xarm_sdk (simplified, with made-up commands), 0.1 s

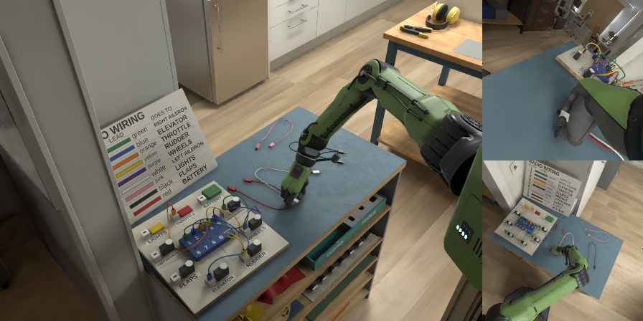R 249 -540 876, 1 -3 -100, 83 56 -1, 5, tips 17 32 106, 18 61 108, 6 44 74, -10 40 66. Base. Camera 638 396 1941, -17 -73 -66, -96 26 -4
arm.set_servo_cartesian([249.1, -539.6, 876.3, -179.5, 1.5, 124.2])
arm.set_gripper_position(45)
arm.move_thumb(17.4, 32.4, 106.3)
arm.move_index(18.0, 61.1, 107.8)
arm.move_middle(6.5, 43.8, 74.3)
arm.move_ring(-9.9, 40.3, 66.0)
base.move(0.0, 0.0, 0.0)

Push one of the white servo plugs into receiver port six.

arm.set_servo_cartesian([248.2, -539.4, 876.1, -179.5, 1.5, 124.2])
arm.set_gripper_position(3)
arm.move_thumb(17.4, 35.2, 106.1)
arm.move_index(18.0, 57.2, 107.8)
arm.move_middle(6.5, 43.9, 74.6)
arm.move_ring(-9.9, 40.0, 66.3)
